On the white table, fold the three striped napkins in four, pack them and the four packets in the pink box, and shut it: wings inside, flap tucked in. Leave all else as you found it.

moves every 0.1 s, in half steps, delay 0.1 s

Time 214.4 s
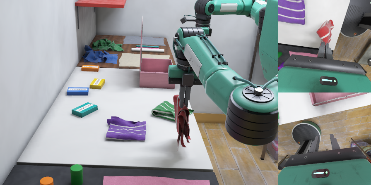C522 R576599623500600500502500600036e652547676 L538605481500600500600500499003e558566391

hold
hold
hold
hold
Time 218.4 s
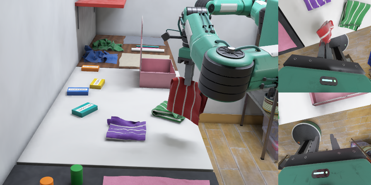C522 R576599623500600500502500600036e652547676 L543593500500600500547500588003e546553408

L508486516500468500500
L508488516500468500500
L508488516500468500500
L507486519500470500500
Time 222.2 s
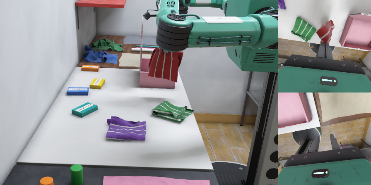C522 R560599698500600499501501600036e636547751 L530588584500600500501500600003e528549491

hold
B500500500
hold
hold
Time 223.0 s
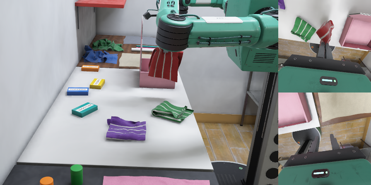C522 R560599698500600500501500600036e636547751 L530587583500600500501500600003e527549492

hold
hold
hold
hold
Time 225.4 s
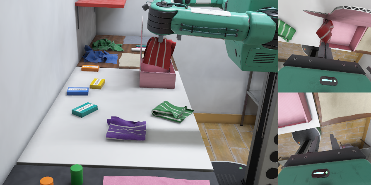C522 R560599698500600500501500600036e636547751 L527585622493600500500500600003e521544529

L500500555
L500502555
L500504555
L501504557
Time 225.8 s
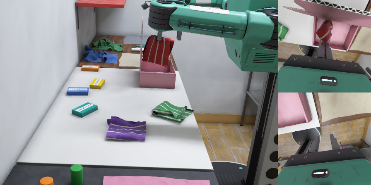C522 R560599698500600500501500600036e636547751 L526586635493600500499500600003e522543541

L499506558
L500508555
L502512555
L501516553
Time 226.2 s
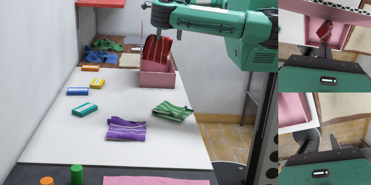C522 R560599698500600500501500600036e636547751 L526588649493600500500500600003e526544557

L501524548
L501532544
L502540537e515516540
L503546530e513516531
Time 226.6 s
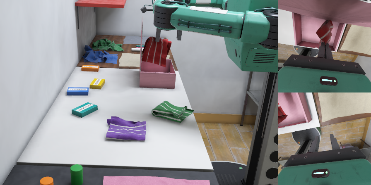C522 R560599698500600500501500600036e636547751 L526595659493600500500500600003e529547566

L502550517
L502554504
L501554488
L501552475
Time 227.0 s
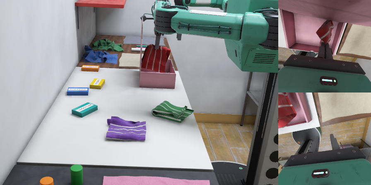C522 R560599698500600500501500600036e636548751 L526606662493600500500500600003e530551569

L502544463
L503536456
L504530449
L502526445
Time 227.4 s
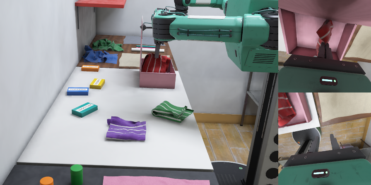C522 R560599698500600500501500600036e636548751 L526615654493600500500500600003e527557562

L502528445e488510457
L503528447
L502530450503500501500
L503532452506500499500
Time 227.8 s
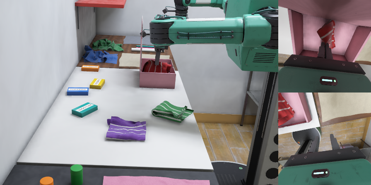C522 R560599698500600500501500600036e636547751 L526623641493600501500499600003e524561548

L502528459509500500500
L502522468509500500500
L502516477509500500500
L503512483
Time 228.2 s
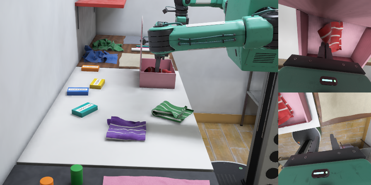C522 R560599698500600500501500600036e636547751 L526628635493599508500492600003e523566538

L502506490
L503502496502500499500
L502498499
hold
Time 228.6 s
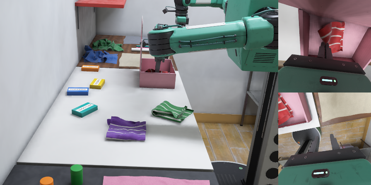C522 R560599698500600500501500600036e636547751 L526629633493599509500491600003e523567536

hold
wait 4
L500506496
L500514491
L499524485
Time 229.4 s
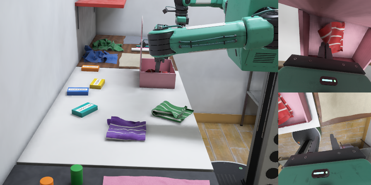C522 R560599698500600500501500600036e636547751 L526630633493599509500491600003e523567536

L499528480503500501500
L498526483
L499518489
L502508495
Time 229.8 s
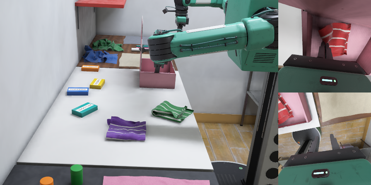C522 R560599698500600500501500600036e636547751 L525636630493599510500490599003e523571532

L503502496
hold
hold
L501498497500500500525
Le499496503
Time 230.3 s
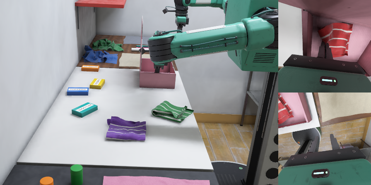C522 R560599698500600500501500600036e636547751 L525637630493599510500490599003e523571532

hold
hold
hold
hold
L504484498
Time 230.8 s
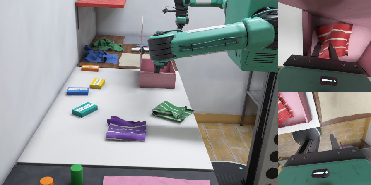C522 R560599698500600500501500600036e636547751 L525637630493599510500490599028e523570532

L503468496
L504450494
L505438491e493464490
L505432488498500501500e493456495
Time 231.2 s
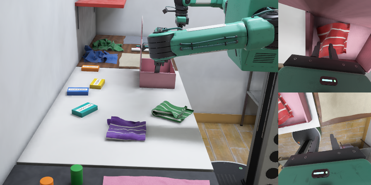C522 R560599698500600500501500600036e636547751 L525629629493599510500490599028e522565531

L508432485494500501500
L514434482491500500500
L516438479488500499500
L513450480488500499500
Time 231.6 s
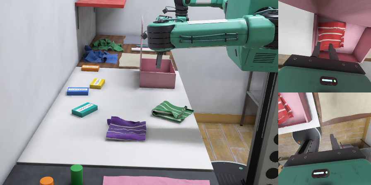C522 R560599698500600500501500600036e636547751 L527616626492600506500494600028e521558530

L511464486491500500500
L509482491
L505492496
hold
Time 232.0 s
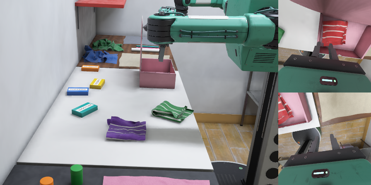C522 R560599698500600500501500600036e636547751 L529609624493600500500500600028e521553531

hold
L502498490500504500512
L504496480500510500500
L506494471499518498500
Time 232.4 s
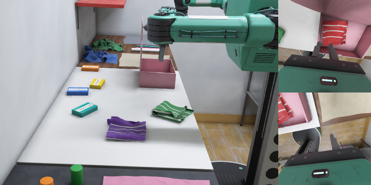C522 R560599698500600500501500600036e636547751 L529608622493600500502500600040e521553529

L507492463499524498500
L505492455499528498500
L506492448500534496500
L506494444500536496500e504492445
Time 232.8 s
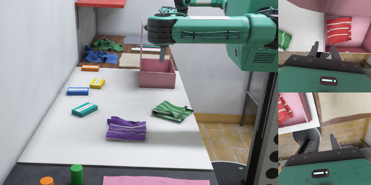C522 R560599698500600500501500600036e636547751 L530607616494600501518500598040e521553523

L508496443498536496500
L507496446496536497500
L506496448498536496500
L504498449498536496500
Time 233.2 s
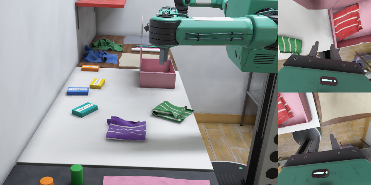C522 R560599698500600500501500600036e636548751 L531606603497600501547501588040e523552508

L503498447498536496500
L504498449499536498500
L503498452499534498500
L503500452499534498500
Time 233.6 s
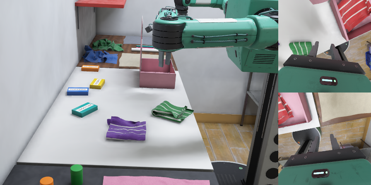C522 R560599698500600500501500600036e636548751 L531606592499600501569500573040e525552498

L501502453500536500500
L502504454500536500500
L500506455500536500500
L500510453500536500500e519500457
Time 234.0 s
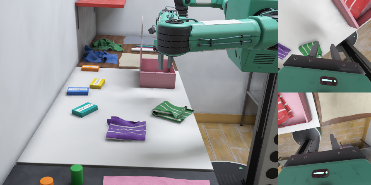C522 R560599698500600500501500600036e636548751 L531607582500600500586500552040e529553488

L500512453500536500500e520498459
L500512455500536500500
L499514456500536500500
L497516457500536500500
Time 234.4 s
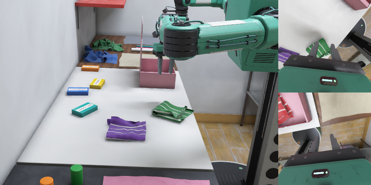C522 R560599698500600500501500600036e637547751 L531610573500600501596499527040e533553479

L497520457500536500500
L498522459500536500500
L498522459501536502500
L496522460501536502500
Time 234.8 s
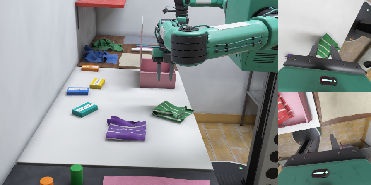C522 R560599698500600500501500600036e637547751 L530615564501600500600499500040e539555470

L496524460500536500500
L494526461500536500500
L495528462500536500500
L496524469500532500500
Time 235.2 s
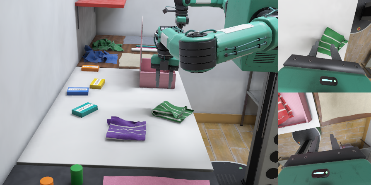C522 R560599698500600500501500600036e637547751 L528620556501600500596500473040e544558464

L496520473501526502500
L499516480501518502500e512500488
L499512485498512501500e505498493
Le501500497
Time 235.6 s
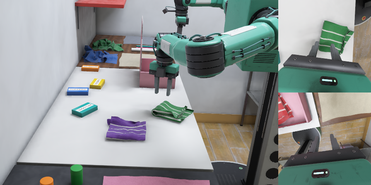C522 R560599698500600500501500600036e637547751 L527625551500600500590500457040e547558460

L501500497500502500500
hold
hold
L502506499
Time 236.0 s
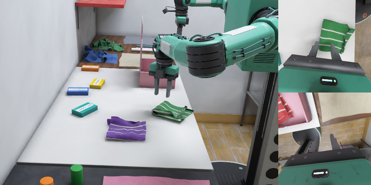C522 R560599698500600500501500600036e636547751 L527625550500600500589500455040e547558460

L503514501
L503522501499500498500
L503528501
L503536501499500498500
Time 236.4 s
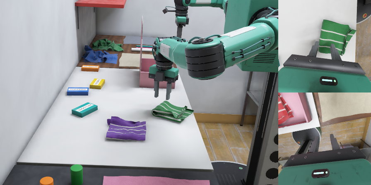C522 R560599698500600500501500600036e636547751 L527630551501600500589499455040e546561461

L503542501498500496500
L503540501
L501532502499500498500
L503524501e494506510
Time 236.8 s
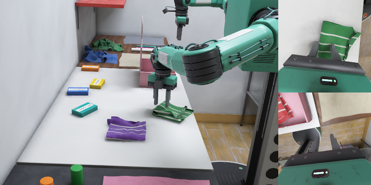C522 R560599698500600500501500600036e637547751 L527637551503600499589497455040e546564463

L502516499
L501508497
L502502499500500500500
hold
